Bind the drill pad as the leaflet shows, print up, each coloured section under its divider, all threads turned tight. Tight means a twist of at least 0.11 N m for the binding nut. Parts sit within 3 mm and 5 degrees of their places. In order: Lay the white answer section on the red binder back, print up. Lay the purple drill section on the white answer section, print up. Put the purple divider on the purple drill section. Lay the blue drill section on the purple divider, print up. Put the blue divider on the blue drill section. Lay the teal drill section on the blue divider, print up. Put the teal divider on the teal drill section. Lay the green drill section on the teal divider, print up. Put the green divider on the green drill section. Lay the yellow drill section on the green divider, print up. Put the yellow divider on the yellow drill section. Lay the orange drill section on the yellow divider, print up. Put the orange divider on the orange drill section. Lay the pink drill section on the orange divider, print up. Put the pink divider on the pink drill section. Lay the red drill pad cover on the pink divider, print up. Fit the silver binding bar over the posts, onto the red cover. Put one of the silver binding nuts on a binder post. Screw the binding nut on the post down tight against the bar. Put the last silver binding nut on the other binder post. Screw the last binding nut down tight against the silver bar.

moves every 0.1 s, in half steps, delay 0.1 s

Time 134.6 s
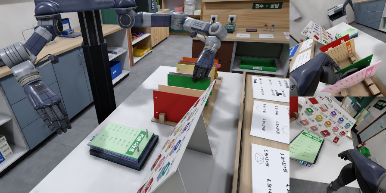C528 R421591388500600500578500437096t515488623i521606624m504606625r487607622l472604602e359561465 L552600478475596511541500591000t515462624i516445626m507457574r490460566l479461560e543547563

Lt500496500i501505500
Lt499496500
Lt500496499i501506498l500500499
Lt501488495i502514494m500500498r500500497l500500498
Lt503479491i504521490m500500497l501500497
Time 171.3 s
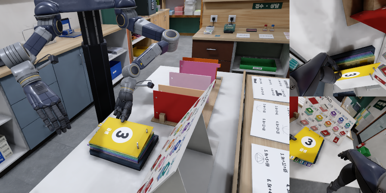C528 R421591388500600500578500437096t515488623i521606624m504606625r487607622l472604602e359561465 L468621425487520403516404478000t514462624i516446625m507455562r490457556l478458551e526562523

L508496521510500497500t501504500i499495500m500500502r500501502l500500502
L510496529i499495500m500503504r500502506l500501504
L511492531501498502500t500503500m500501505r500501505l500501503
L510474524503490505500m500502505l501502505
L504454514506480510500i500499500m499500507r500500502
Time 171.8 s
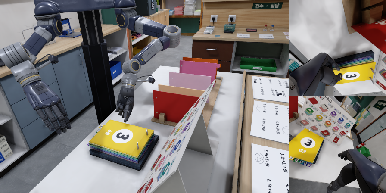C528 R421591388500600500578500437096t515488623i521606624m504606625r487607622l472604602e359561465 L471618431489525404517405473003t515466624i516440625m507457568r490459561l478460556e529559526

L496434505508466518500r500500502
L491420501511454526500m500499504r500500502l500500502
L491412501513442534500r500500502
L493414500516434539500r500500502l501500501
L503422501518432543500m500500501r500500502e481478467
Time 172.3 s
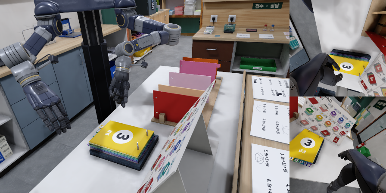C528 R421591388500600500578500437096t515488623i521606624m504606625r487607622l472604602e359561465 L471598432524539411553418478003t515466624i516440625m507457574r490459564l478461559e527555521

L515432503519430544500
L537448508521430543500r500501501
L560466516522432545500
L579480521521434548500
L590490523521434548500e524512537
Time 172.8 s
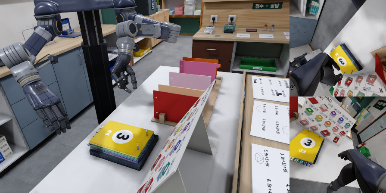C528 R421591388500600500578500437096t515488623i521606624m504606625r487607622l472604602e359561465 L484587436548571448586450511003t515466624i516440625m507457574r490460566l479461559e527554521

L595494523522434550500
L596494520522436550500
L596496520523438551500
L597496519522438552500
L598498521522440552500e510508524
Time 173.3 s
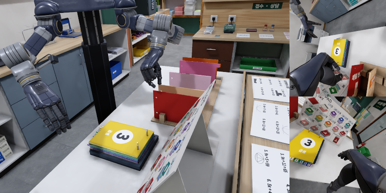C528 R421591388500600500578500437096t515488623i521606624m504606625r487607622l472604602e359561465 L509587443524597491581485557003t515466624i516440625m507457574r490460566l479461559e532559531

L601502522522442550500e508500518
L600508520520444546500e505500513
L593518520518450543500e502502508
L578522519514462531500
L562522515509474523500
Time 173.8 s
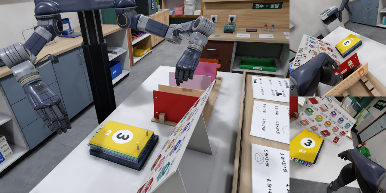C528 R421591388500600500578500437096t515488623i521606624m504606625r487607622l472604602e359561465 L534591449482598511548499588003t515466624i516440625m507457574r490460566l479461559e534559535

L536516509505486513500
L516508507502494503500
L505502504
hold
L497498502500500500500
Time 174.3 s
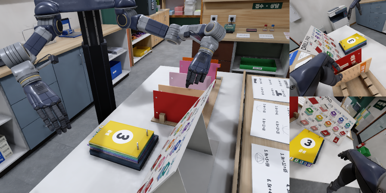C528 R421591388500600500578500437096t515488623i521606624m504606625r487607622l472604602e359561465 L539593450475596511542500591003t515466624i516440625m507457574r490460566l479461559e534560535

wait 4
L497498502
hold
hold
L497504502
L497512502500498500500
L497522502
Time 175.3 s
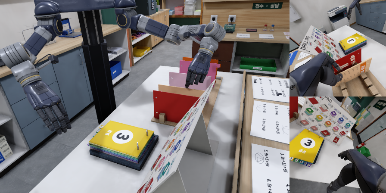C528 R421591388500600500578500437096t515488623i521606624m504606625r487607622l472604602e359561465 L539595450475596511541500591003t515466624i516440625m507457574r490460566l479461559e534560535

L497528502
L497524502
L497516502
hold
L498500501
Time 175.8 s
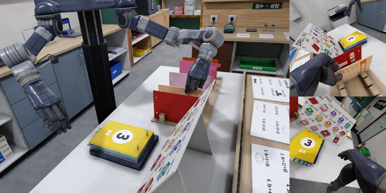C528 R421591388500600500578500437096t515488623i521606624m504606625r487607622l472604602e359561465 L538600450475596511541500591003t515466624i516440625m507457574r490460566l479461559e533563535

L498498501
hold
Lt500497500i500504500
Lt500496500i500505500
Li500505500
Lt500496500i501505500
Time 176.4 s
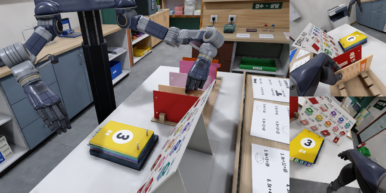C528 R421591388500600500578500437096t515488623i521606624m504606625r487607622l472604602e359561465 L539600450475596511541500591000t515463624i516444626m506457574r490460566l479461559e533563535

Lt500497500i501505500
hold
Lt501490496i502512495m500500499r500500499l500500499
Lt503479491i504522489m500500497r500500497l500500497
Lt504470485i506529483
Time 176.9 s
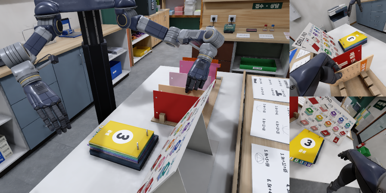C528 R421591388500600500578500437096t515488623i521606624m504606625r487607622l472604602e359561465 L539601450475596511541500591000t515461624i517448625m506457573r490460565l479461558e533563535

L497488502t504471486i506528484m500500497r500500497l501500497
L498472504m500500497r500500497
L498436504499502498500m500500497l501499498e509464492
L497400502500504496500m500500497r500500497l500499498e512442488
L497372502496510489500e510430482
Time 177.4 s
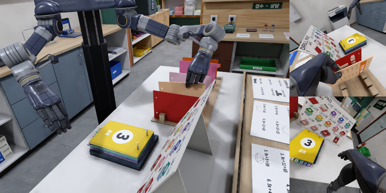C528 R421591388500600500578500437096t515488623i521606624m504606625r487607622l472604602e359561465 L539588450476597511542500591000t515461624i517448625m507456568r490460560l479460554e535557535

L490360503492518482500m500500497r500499497l500500498e506424483
L482356501485528471500e502418480
L473364502480536463500m500500497r500499498l500499498e501424486
L459390501476544456500e499440494
L444418500475550450500
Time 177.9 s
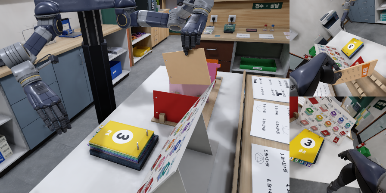C528 R421591388500600500578500437096t515488623i521606624m504606625r487607622l472604602e359561465 L535553449507600498566497575000t514460623i517448625m507456564r490459557l478459552e536538533

L432450498473554446500m500499498r500499499l500499499
L421476496473554446500
L415494494473554446500
L414504492473556446500i506528485r499498499e501510502
Re503498501 L418516490473556446500e500514500
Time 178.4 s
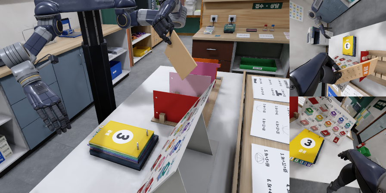C528 R421591388500600500578500437096t515488623i521606624m504606625r487607622l472604602e359561465 L515546446544580459588471538000t514460623i517448625m507455563r490458556l478458551e537537534

L419528489474554448500e501522497
Re503496498 L422550486474554448500e499536498
L426572481474556448500e496546498
L429594477474556448500e497556502
L429610477475556450500e496564505
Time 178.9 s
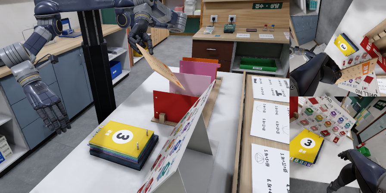C528 R421591388500600500578500437096t515488623i521606624m504606625r487607622l472604602e359561465 L495561439543541420575434506000t514460623i517448625m507455562r490457555l478458551e536547534

L431620473475556450500e488566500
L433622470475554450500e486564499
L437622468476552451500e483556494
L441620467478548455500t506472486
L449612472480540463500
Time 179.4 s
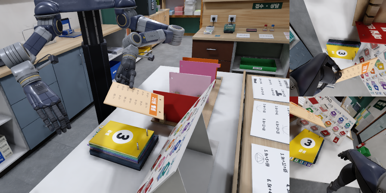C528 R421591388500600500578500437096t515488623i521606624m504606625r487607622l472604602e359561465 L475592430508507401537407496000t514460623i517448625m507455562r490457555l478458551e532563533

L461598477485532471500
L475576485491522480500
L488552491496512489500
L497530495499504494500
L502514499499500498500
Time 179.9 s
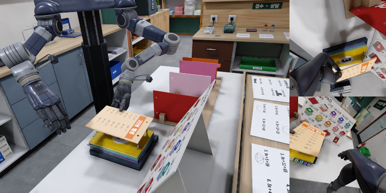C528 R421591388500600500578500437096t515488623i521606624m504606625r487607622l472604602e359561465 L467610425490499401521402499000t515460623i517448625m507455562r490457555l478458551e527571531

L503504501
hold
hold
hold
hold
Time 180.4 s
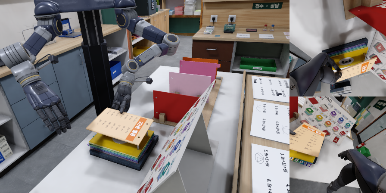C528 R421591388500600500578500437096t515488623i521606624m504606625r487607622l472604602e359561465 L468611425490499401521402499000t515460623i517448625m507455562r490457555l478458551e527571531

hold
L501498502
L503498501
hold
hold
hold
